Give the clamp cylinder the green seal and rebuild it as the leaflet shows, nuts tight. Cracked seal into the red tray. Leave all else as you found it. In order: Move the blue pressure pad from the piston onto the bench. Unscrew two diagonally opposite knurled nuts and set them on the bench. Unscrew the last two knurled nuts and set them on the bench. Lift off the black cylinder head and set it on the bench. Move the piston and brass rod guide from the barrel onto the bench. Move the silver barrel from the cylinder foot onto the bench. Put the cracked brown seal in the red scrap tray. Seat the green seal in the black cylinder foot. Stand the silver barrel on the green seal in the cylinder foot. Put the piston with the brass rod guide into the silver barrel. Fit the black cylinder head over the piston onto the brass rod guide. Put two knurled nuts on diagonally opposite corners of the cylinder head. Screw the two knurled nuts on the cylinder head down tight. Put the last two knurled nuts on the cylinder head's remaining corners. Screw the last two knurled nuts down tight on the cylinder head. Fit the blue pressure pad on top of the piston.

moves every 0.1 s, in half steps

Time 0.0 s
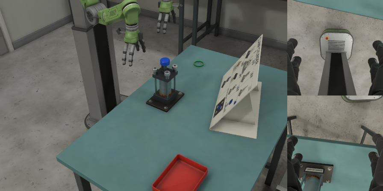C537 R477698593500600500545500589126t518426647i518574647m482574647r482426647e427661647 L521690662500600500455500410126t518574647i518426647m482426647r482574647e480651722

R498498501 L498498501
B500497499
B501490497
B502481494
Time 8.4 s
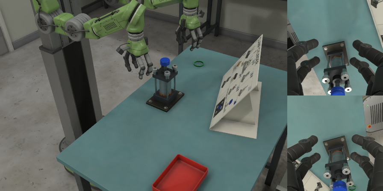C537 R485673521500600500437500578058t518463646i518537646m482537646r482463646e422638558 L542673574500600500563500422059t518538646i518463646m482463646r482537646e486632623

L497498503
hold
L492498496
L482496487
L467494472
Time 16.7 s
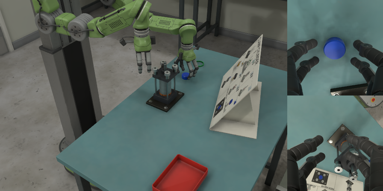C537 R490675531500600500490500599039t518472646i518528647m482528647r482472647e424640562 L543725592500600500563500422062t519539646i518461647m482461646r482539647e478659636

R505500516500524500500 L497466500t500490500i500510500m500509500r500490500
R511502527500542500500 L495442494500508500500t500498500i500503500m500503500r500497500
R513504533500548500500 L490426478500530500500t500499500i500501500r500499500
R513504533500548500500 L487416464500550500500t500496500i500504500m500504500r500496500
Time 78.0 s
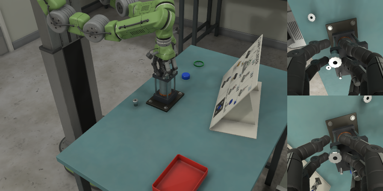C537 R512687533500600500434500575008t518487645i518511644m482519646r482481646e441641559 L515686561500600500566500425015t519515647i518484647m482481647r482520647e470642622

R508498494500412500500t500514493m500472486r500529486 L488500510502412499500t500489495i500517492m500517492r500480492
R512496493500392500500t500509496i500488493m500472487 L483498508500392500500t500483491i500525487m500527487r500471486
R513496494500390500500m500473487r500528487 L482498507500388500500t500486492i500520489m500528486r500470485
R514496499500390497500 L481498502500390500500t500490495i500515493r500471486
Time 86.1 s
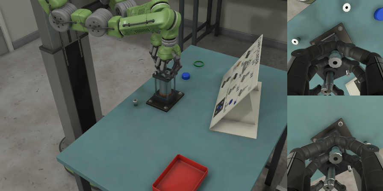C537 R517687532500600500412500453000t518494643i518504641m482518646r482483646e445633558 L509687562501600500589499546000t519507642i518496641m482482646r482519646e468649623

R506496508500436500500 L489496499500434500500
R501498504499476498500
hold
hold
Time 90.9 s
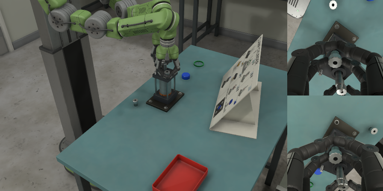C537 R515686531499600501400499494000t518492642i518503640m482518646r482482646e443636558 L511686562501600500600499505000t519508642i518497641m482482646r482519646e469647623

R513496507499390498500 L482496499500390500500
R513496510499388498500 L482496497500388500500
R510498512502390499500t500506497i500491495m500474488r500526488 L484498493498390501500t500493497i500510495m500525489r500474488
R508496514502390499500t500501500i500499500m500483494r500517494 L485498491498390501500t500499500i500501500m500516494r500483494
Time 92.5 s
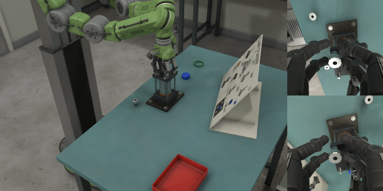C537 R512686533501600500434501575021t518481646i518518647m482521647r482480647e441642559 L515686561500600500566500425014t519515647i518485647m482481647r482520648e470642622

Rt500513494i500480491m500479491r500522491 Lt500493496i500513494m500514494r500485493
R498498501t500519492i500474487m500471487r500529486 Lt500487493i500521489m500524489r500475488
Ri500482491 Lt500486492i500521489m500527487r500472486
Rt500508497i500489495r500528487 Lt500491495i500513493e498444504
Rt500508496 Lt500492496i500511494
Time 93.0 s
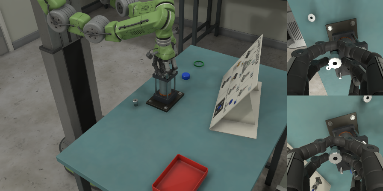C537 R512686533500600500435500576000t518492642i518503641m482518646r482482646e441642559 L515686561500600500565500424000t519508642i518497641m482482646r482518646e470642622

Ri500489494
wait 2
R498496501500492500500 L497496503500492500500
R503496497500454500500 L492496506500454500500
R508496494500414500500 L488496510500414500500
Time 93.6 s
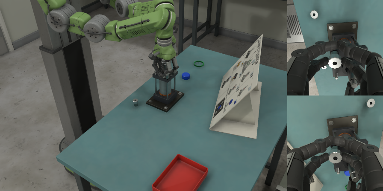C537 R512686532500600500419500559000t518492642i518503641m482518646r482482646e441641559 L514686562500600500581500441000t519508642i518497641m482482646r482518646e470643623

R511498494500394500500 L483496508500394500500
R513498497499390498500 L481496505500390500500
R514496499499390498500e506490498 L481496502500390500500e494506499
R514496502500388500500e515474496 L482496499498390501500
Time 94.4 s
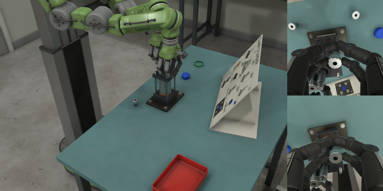C537 R518686533500600500429500430000t518492642i518503641m482518646r482482646e445632558 L508686561500600500572500570000t519508642i518497641m482482646r482518646e468649622

R498498501
hold
hold
hold
R500498503500480500500t500506497i500491495m500474488r500526488 L496498498500480500500t500493497i500509495m500524489r500474488
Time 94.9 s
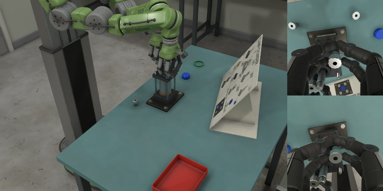C537 R518686533500600500430500428000t518492642i518503641m482518646r482482646e445632559 L508686561500600501570500571000t519508642i518497641m482482646r482518646e468649622

R505498509500438500500t500501500i500499500m500483494r500517494 L492496493500436500500t500499500i500501500m500516494r500483494
R503498507500446500500t500490503i500513504m500498499r500502499 L492496493499444498500t500510503i500486504m500501499r500498499
R496498498500518500500t500483504i500521506m500506501r500493501 L500498503499518498500t500517504i500479506m500493501r500507501
R490498490500584500500m500506500r500492500 L507498512500584500500i500481505m500492501r500507500
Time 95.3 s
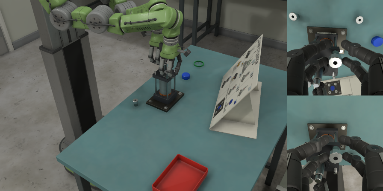C537 R519686533500600500437500423022t518479646i518518646m482522646r482479646e446631559 L508686561500600500564500577023t519521646i518482645m482479646r482522647e468650621

R484498490500610500500m500506500r500493500 L510498515500608500500m500493501r500506500
R482498494500612500500m500502500r500497500 L512500511500612500500t500502500m500497500r500502500
R480500498500612500500i500502500r500500501 L513498507500612500500
R482500499500612500500r500501500 L515498503500612500500m500501500r500499500
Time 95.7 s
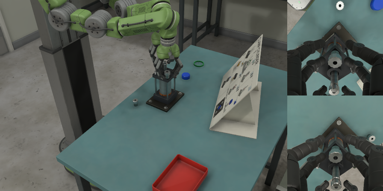C537 R516686532500600500401500484033t518475647i518524647m482525646r482474647e444636558 L511686562500600500599500516034t519525647i518475647m482474647r482526647e469646623

R481500502500612500500r500501500 L516498500500612500500
R481498505500610500500t500505500i500494500m500495500r500505500 L513498497500610500500t500495500i500505500m500505500r500495500
R482500509501610502500t500511500i500488500m500490500r500510500 L512498496499610498500t500490500i500511500m500510500r500490500
R488498510501590502500t500502499i500497499m500498499r500503499 L509498495499590498500t500498499i500504499m500503499r500497499
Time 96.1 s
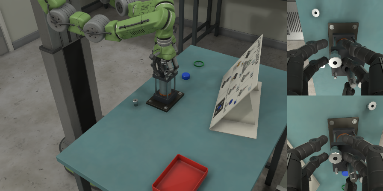C537 R512686533500600500427500568019t518482647i518518647m482520647r482480647e441641559 L514686561500600500573500432021t519518646i518482647m482480647r482521647e470641623

R492498506500546500500t500508497i500488496m500488496r500513496 L503498497499546498500t500493497i500512496m500513496r500487496
R498498501500490500500t500513494i500481491m500478491r500522491 L497498503500490500500t500487495i500520491m500522491r500478491
R506498495500436500500t500519492i500474487m500471487r500529487 L491498508500436500500t500482493i500525488m500529487r500471487
R511498494500402500500t500512495i500482491 L485498510500402500500
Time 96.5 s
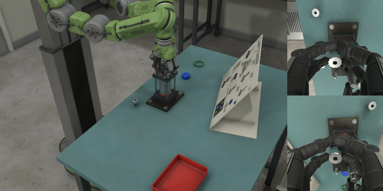C537 R513686532500600500415500553000t518492642i518503640m482518645r482482646e441641559 L514686562500600500584500446000t519508642i518497640m482482646r482518646e470642623

R513496494500390500500i500488494 L482498509500388500500t500492496i500511495
R514496499500388500500 L482498507500388500500i500510495
R514498502499388498500 L481498502500390500500
R515496506499390498500 L482498499500390500500
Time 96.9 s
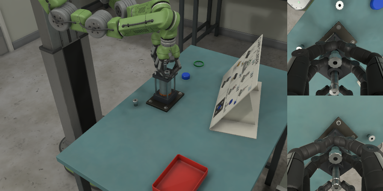C537 R516686532500600500403500474000t518492642i518503640m482518645r482482646e444636558 L510686562501600500597499525000t519508642i518497640m482482646r482518646e468647624

R513496510499390498500 L482498497500388500500
R512498511500390500500t500507497i500490496m500474489r500526489 L484498493501390502500t500494497i500509496m500525489r500474489
R508498514502388499500t500501500i500499500m500483494r500517494 L487498490501390502500t500499500i500500501m500517494r500483494
R503498510502430499500t500490503i500514504m500498499r500501499 L491498495500432500500t500510503i500486505m500502499r500498499
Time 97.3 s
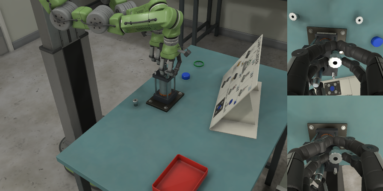C537 R519686533500600500444500417000t518492643i518503641m482519646r482482646e446631559 L508686560500600501556499583000t519509643i518497641m482482646r482519646e468650621

R496498501500516500500t500484504i500521506m500506501r500493501 L498498504500516500500t500516504i500478506m500493501r500506501
R489498493499584498500i500519505m500507501r500492501 L504498512498584501500i500481504m500493500r500507500
R484498490499610498500t500492501i500511502m500506500r500492500 L511498514498610501500m500493500r500506500
R482500491500612500500m500503500r500497500 L513498513500612500500m500497500r500503500
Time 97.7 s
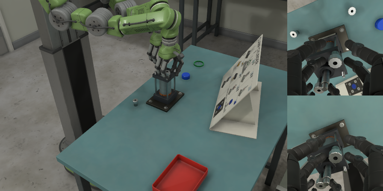C537 R517686532500600500416500446031t518476647i518523647m482525647r482475647e445634558 L509686562500600500584500554032t519524647i518476646m482475646r482525646e468649623

R483498495500612500500t500499500m500501500 L513498507500612500500r500500501
R482500499500612500500m500499500r500501500 L515500503500612500500m500501500r500499500
R480500503501612502500 L516498500499610498500
R481498505501612502500t500505500i500495500m500495500r500505500 L515496496499610498500t500495500i500505500m500504500r500495500
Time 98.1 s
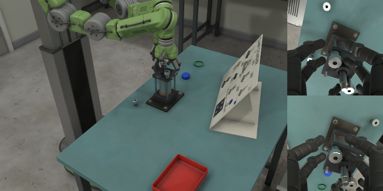C537 R513686532500600500406500535033t518475646i518525647m482525646r482475646e442639558 L513686562500600500594500465033t519524647i518475646m482475646r482525647e469644623

R482498509500610500500t500510500i500489500m500490500r500510500 L512498493499610498500t500489500i500510500m500509500r500490500
R488498510500588500500t500508500i500492500m500492500 L508498494500590500500t500492500i500511500m500511500r500489500
R492500506500544500500t500505499i500492498m500492498r500508498 L503498497500546500500t500495498i500507498m500508498r500492497
R498500501501490502500t500509495i500486493m500484493r500517493 L498498504499490498500t500491496i500514494m500516494r500483493
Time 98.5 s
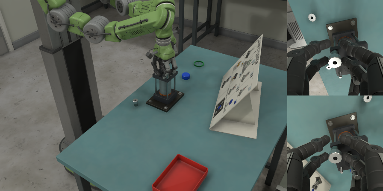C537 R512686533501600500434500575013t518485646i518514646m482519646r482480647e441643559 L515686561500600500566500425012t519514646i518487645m482481647r482519647e471641622

R506498495501436502500t500515492i500477488m500474487r500526487 L491498508499436498500t500485493i500521489m500525488r500473487
R511498494500402500500t500514493i500480489m500473487r500528486 L485498510500402500500t500486493i500520489m500528486r500471486
R513496494499390498500t500508496i500488494 L482498509500390500500i500513493
R514496499499390498500 L481496505500390500500m500527487
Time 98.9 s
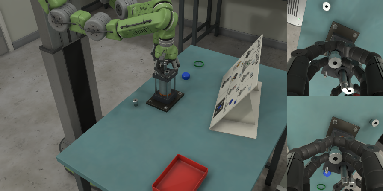C537 R514686531500600501401500515000t518492642i518503640m482518646r482482646e443638558 L512686563501600500599499485000t519507642i518496641m482482646r482518646e469645623

R514496502499390498500 L481496502500390500500t500492496
R514496504499390498500r500527488 L480498498500390500500
R513496510499388498500 L481498495500388500500
R512496511500390500500t500506498i500491496m500475489r500525489 L484496493498388501500t500493496i500510495m500525488r500473487
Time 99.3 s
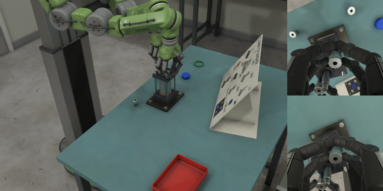C537 R518686532500600500422500438000t518492642i518503640m482518646r482482646e445633558 L509686562501600500578499562000t519507642i518496641m482482646r482518646e468649623

R508496514502390499500t500500501i500499500m500483494r500516494 L487496490498390501500t500499500i500502500m500516494r500483493
R503496510502430499500t500489504i500514505m500499500r500501500 L491498495500432500500t500511503i500488504m500502499r500498498
R496496501500516500500t500483504i500521506m500507501r500493501 L498498504500516500500t500517504i500479506m500493501r500507500
R491498492500584500500r500493501 L504498512500584500500t500515503m500492501r500507500
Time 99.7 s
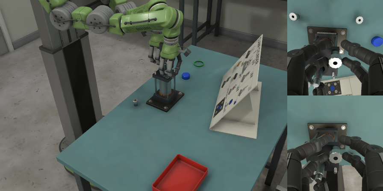C537 R518686533500600500436500423023t518479646i518518646m482522647r482478647e446631559 L508686561500600500563500577022t519520646i518482646m482479646r482522646e468651621

R485500491500610500500t500493501m500506500r500493500 L511498514500610500500i500489502m500492500r500506500
R481500492500612500500m500502500r500497500 L513498510500612500500m500497500r500502500
R481500495500612500500r500500499 L515498506500612500500
R480500498500612500500r500501500 L514498504500612500500m500501500
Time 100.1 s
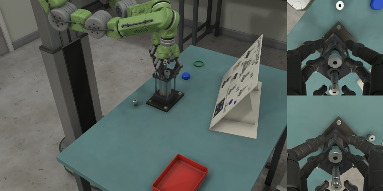C537 R515686532500600501400500494033t518475647i518524647m482526647r482475646e444636558 L511686563500600500600500505034t519525647i518475647m482474646r482526646e469647623

R481500502500610500500 L514498502500610500500
R482498507498610501500t500505500i500494500m500494500r500504500 L514498499500610500500t500495500i500505500m500504500r500496500
R482498509498612501500t500511500i500489500m500489500r500510500 L513498494499610498500t500489500i500511500m500510500r500490500
R488498510500590500500t500502499i500496499m500496499r500503499 L511498494499590498500t500490500m500512500r500489500
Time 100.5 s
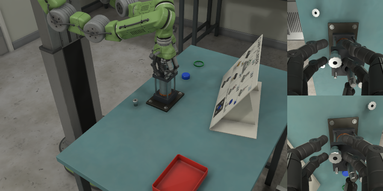C537 R512686533501600499427501568019t518482647i518518647m482520647r482480647e441641559 L514686561500600500573500432019t519517647i518482647m482480647r482521647e470642623

R492500506501544502500t500509497i500487495m500487495r500513496 L503498497499544498500t500496498i500506498m500507498r500494498
R500498500501490502500t500514494i500480491m500478490r500522491 L497498503500490500500t500492496i500513494m500515494r500485494
R506498495500436500500t500519492i500474487m500471486r500530487 L491500508502436499500t500486493i500521489m500525488r500475488
R511498494500402500500t500512494i500483491 L485498510502402499500t500486493i500521489m500528486r500472487
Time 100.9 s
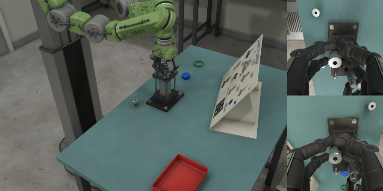C537 R513686532500600500415500553000t518492642i518503641m482518646r482482646e442641559 L514686562500600500585500447000t519507642i518496641m482482646r482519646e470643623

R513496494500390500500i500488494m500472487 L483496508499390498500i500513493m500527487
R514496499500388500500t500508496i500488494 L482498507500390500500t500492496
R514496502499390498500r500527487 L481498502500390500500
R515496506500390497500 L482498499500390500500
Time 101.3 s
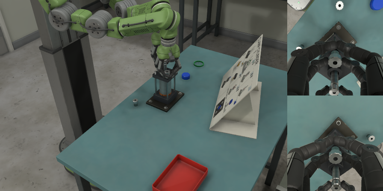C537 R516686532500600500403500474000t518492642i518503641m482518646r482482646e444636558 L510686562501600500597499526000t519507642i518496641m482482646r482519646e469647623

R512496508502390499500e511468501 L482496497498390501500
R512496511500390500500t500507497i500490495m500473488r500525489 L484498493498390501500t500493497i500510495m500525489r500475489
R510496515499390498500t500501500i500499500m500483494r500517494 L485498491500390500500t500499500i500501500m500516494r500483494
R506496513500410497500t500493503i500510504m500495499r500505499 L488496492500410500500t500508503i500490504m500504499r500495499
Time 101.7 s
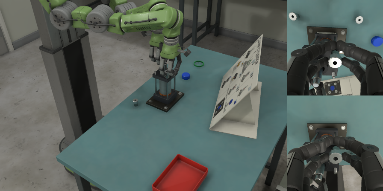C537 R519686534500600500451500413000t518491643i518504642m482519646r482482646e446630559 L508686560501600501549499587000t519508643i518495641m482482646r482519646e468651621

R501498507502452499500t500490504i500515506m500500501r500499501 L492498496500452500500t500511504i500486506m500500501r500500501
R498498504500486500500 L496498501
Rm500499500 Li500493502m500501500
Ri500503500r500502500
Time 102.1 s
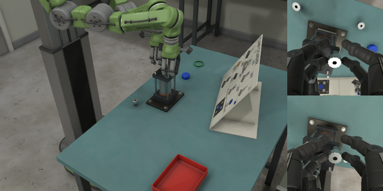C537 R519686534500600500463500407020t518482647i518518647m482520647r482480647e446629559 L507686560501600500537500593020t519519647i518482646m482479647r482520647e468651621

Lm500503499r500498499
Lr500497499
Rm500498499r500503499 Lm500503499
R496498501500522500500t500495500i500505500m500503499r500499499 L498500504500522500500t500505500i500495500m500498499r500502499
R493498495500564500500t500493500i500506500m500506499r500496499 L503500510501566502500t500506500i500493500m500496499r500505499
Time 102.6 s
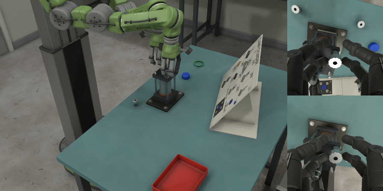C537 R519686534500600500458500409023t518481647i518520646m482521647r482480647e446629559 L507686560500600500542500591023t519520647i518481646m482480647r482521647e468651621

R488500489500600500500m500505499r500495499 L507498515501600502500m500495499r500505499
R484500490500612500500i500503500r500496500 L510498512500610500500m500496500r500504500
R482500494500612500500m500501500 L512498508500612500500r500501501
R481498495500612500500m500500501 L513498507500612500500
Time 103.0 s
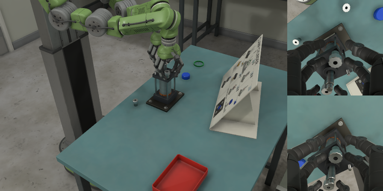C537 R516686532500600500403500474033t518475647i518525646m482525646r482475646e444634558 L510686562500600501597500525034t519525647i518475646m482475646r482525647e469647623

R482498499500612500500 L515498506500612500500
R480500503500610500500 L516500500500610500500
R482498507500610500500t500506500i500495500m500496500r500504500 L515498496499610498500t500495500i500505500m500504500r500495500
R482500509501612502500t500511500i500490500m500490500r500510500 L513498494499612498500t500489500i500510500m500510500r500489500
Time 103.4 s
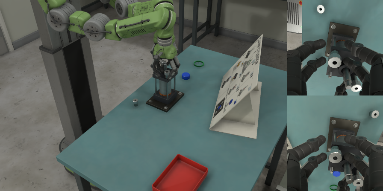C537 R513686532501600500410501544031t518476647i518524646m482524647r482476646e442640559 L513686562500600500590500456032t519523647i518476646m482475646r482524647e470643623

R486500508501590502500t500502499i500498499m500497499r500502499 L509498495500590500500t500492500i500511500m500511500r500492500
R492500506500544500500t500508497i500488496m500487496r500512496 L503498497500544500500t500495500i500505500m500504500r500494500
R500498500498490501500t500513494i500480492m500479491r500521492 L497498503499490498500t500499499i500501499r500495498
R506496495498436501500t500519492i500474488m500471487r500528488 L489498509499436498500t500493497i500508496m500511496r500486495
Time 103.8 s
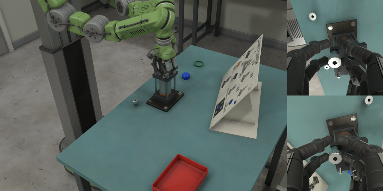C537 R512686533500600500431500572005t518488644i518510643m482518646r482481645e441642559 L515686561500600500569500428014t519515647i518485646m482480647r482519648e470641622

R511496494500402500500t500512494i500482491 L485500510500402500500t500486494i500519492m500522491r500476490
R512496496500390500500t500508496i500489494r500527488 L481500508500390500500t500482491i500525487m500530485r500468484
R514496499500388500500 L481498505500388500500t500488494i500518491
R514496502500390500500 L480498501500390500500t500491495i500514493m500528487r500471485
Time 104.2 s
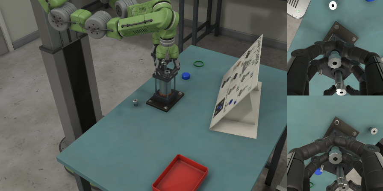C537 R515686531499600500400499494000t518493642i518504640m482518646r482482645e443637558 L511686563501600500600499506000t519506643i518495642m482482646r482518647e469646623

R515496506502390499500 L480498498500390500500i500513494m500527488r500471486
R513496510502390499500 L481498495498390501500t500492496i500512494m500526488r500472487
R509496508500410497500 L485498494498410501500
R502498506499452498500 L492498496501454502500m500525489r500473487
